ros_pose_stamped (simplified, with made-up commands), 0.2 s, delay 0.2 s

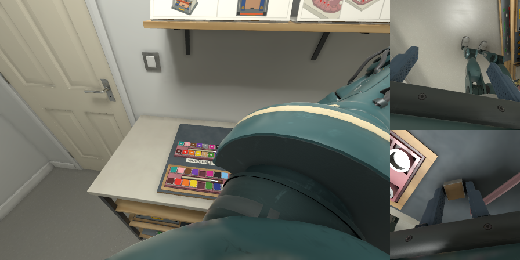R 102 -482 33, 1 1 -100, -12 -99 -1, 35. L 347 350 357, 0 0 -100, 0 -100 0, 110. Base. Head -52 41. Camera 81 -66 590, 47 -59 -66, -78 -62 0
right_pose: {position: {x: 0.1016, y: -0.4819, z: 0.0332}, orientation: {x: -0.998, y: 0.059, z: -0.004, w: 0.003}}
right_gripper: {position: 0.0352}
left_pose: {position: {x: 0.3472, y: 0.3499, z: 0.3566}, orientation: {x: 1.000, y: 0.001, z: 0.001, w: 0.000}}
left_gripper: {position: 0.1100}
base: {forward: 0.0000, left: 0.0000, turn_left: 0.000}
head: {pan: -0.902, tilt: 0.721}

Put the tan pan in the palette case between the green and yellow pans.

right_pose: {position: {x: 0.1015, y: -0.4819, z: 0.0342}, orientation: {x: -0.998, y: 0.059, z: -0.004, w: 0.003}}
right_gripper: {position: 0.0000}
base: {forward: -0.0001, left: -0.0001, turn_left: 0.000}
